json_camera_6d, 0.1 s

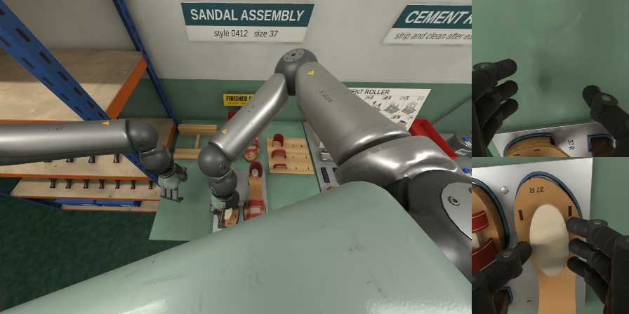R -34 191 602, 0 56 83, -100 -2 1, 36, tips 0 -28 145, 23 24 147, 0 26 147, -23 24 147. L -226 122 636, -1 53 85, 27 -82 51, 65, tips 0 42 145, 23 -41 146, 0 -41 147, -23 -41 147. Base. Head -19 58. Camera 702, 0 -53 -85
{"right": {"position": [-0.034, 0.191, 0.602], "rotation": [-0.025, 0.830, -0.557, -1.000, -0.021, 0.013], "gripper": 0.036, "thumb": [0.000, -0.028, 0.145], "index": [0.023, 0.024, 0.147], "middle": [0.000, 0.026, 0.147], "ring": [-0.023, 0.024, 0.147]}, "left": {"position": [-0.226, 0.122, 0.636], "rotation": [-0.963, -0.234, 0.131, 0.268, -0.817, 0.511], "gripper": 0.065, "thumb": [0.000, 0.042, 0.145], "index": [0.023, -0.041, 0.146], "middle": [0.000, -0.041, 0.147], "ring": [-0.023, -0.041, 0.147]}, "base": [0.000, 0.000, 0.000], "head": [-0.334, 1.013]}

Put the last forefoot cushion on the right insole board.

{"right": {"position": [-0.034, 0.193, 0.604], "rotation": [-0.025, 0.830, -0.557, -1.000, -0.021, 0.014], "gripper": 0.021, "thumb": [0.000, -0.026, 0.145], "index": [0.023, 0.024, 0.147], "middle": [0.000, 0.024, 0.146], "ring": [-0.023, 0.024, 0.147]}, "left": {"position": [-0.226, 0.122, 0.636], "rotation": [-0.963, -0.234, 0.131, 0.268, -0.816, 0.511], "gripper": 0.066, "thumb": [0.000, 0.043, 0.145], "index": [0.023, -0.041, 0.146], "middle": [0.000, -0.041, 0.147], "ring": [-0.023, -0.041, 0.147]}, "base": [0.000, 0.000, 0.000], "head": [-0.335, 1.013]}
